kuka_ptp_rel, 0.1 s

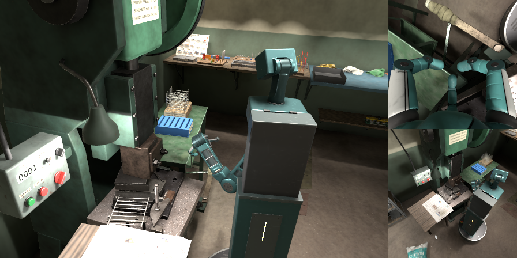R joints -65 17 123 -56 -98 -136, 373 302 857, 39 6 -92, -91 15 -38, 28, tips 0 -27 136, 17 10 137, -18 10 137. Torso joints 545. Base. Camera -981 216 1754, 88 8 -47, 11 -99 3

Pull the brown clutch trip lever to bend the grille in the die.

PTP_REL {A1 -4.35, A2 1.27, A3 3.12, A4 -2.28, A5 -2.12, A6 -3.59}
GRIP(19.7)
SET_thumb({thumb_x 0.0, thumb_y 2.6, thumb_z 0.1})
SET_middle({middle_x 1.6, middle_y -1.0, middle_z 0.3})
